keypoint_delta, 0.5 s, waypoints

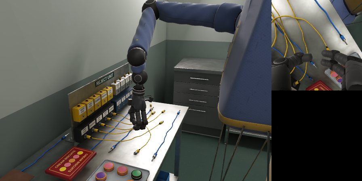R -10 575 1030, -9 100 -3, 38 0 -92, 24, tips 0 -24 158, 15 23 160, -15 23 160. Base. Camera 689, -1 35 94, 100 2 0

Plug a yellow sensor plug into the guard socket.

R503563448496502491539501514t500500500i500501500m500500499 B500500500
